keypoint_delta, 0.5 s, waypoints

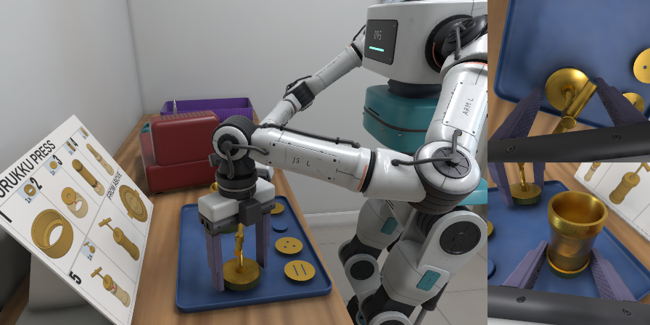R -55 437 710, -36 53 -77, -90 0 43, 69. L -19 431 517, 0 100 0, 81 0 59, 88. Base. Camera 461, -1 38 92, 100 3 0

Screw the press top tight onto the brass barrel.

R500500500491500504509500495 L500484501482500488516500512 B500500500
